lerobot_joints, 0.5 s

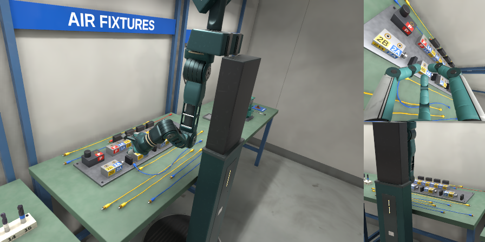R joints -98 -4 134 -44 -104 141, 228 228 165, 77 -30 -56, -5 -91 41, 19, tips 0 -18 153, 15 9 153, -15 9 152. Torso joints 713. Base. Camera -421 887 730, 48 -78 -41, -82 -57 12
{"j1.pos": -98.4, "j2.pos": -4.1, "j3.pos": 133.7, "j4.pos": -43.6, "j5.pos": -104.0, "j6.pos": 141.1, "grip.pos": 13, "thumb_x.pos": 0.0, "thumb_y.pos": -17.8, "thumb_z.pos": 152.7, "index_x.pos": 15.3, "index_y.pos": 8.8, "index_z.pos": 152.7, "middle_x.pos": -15.3, "middle_y.pos": 8.8, "middle_z.pos": 152.5, "t1.pos": 712.5, "forward.pos": 0.0, "left.pos": 0.0, "turn_left.pos": 0.0}

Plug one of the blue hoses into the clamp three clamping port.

{"j1.pos": -102.6, "j2.pos": -13.3, "j3.pos": 119.1, "j4.pos": -43.5, "j5.pos": -89.5, "j6.pos": 160.6, "grip.pos": 13, "thumb_x.pos": 0.0, "thumb_y.pos": -17.9, "thumb_z.pos": 152.7, "index_x.pos": 15.1, "index_y.pos": 8.7, "index_z.pos": 152.6, "middle_x.pos": -15.4, "middle_y.pos": 8.9, "middle_z.pos": 152.5, "t1.pos": 712.5, "forward.pos": 0.0, "left.pos": 0.0, "turn_left.pos": 0.0}
